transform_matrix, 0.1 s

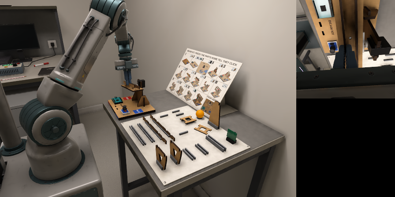R 436 358 1009, 0 -21 -98, 100 -2 0, 3. Base. Camera 123 -554 1370, 38 82 -43, 90 -43 -1
matrix: 0.023 1.000 -0.003 0.436 0.978 -0.023 -0.206 0.358 -0.206 0.002 -0.979 1.009; gripper: 0.003
base: 0.000 0.000 0.000

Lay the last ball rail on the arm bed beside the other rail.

matrix: 0.021 1.000 -0.001 0.435 0.979 -0.021 -0.203 0.356 -0.203 0.003 -0.979 1.003; gripper: 0.000
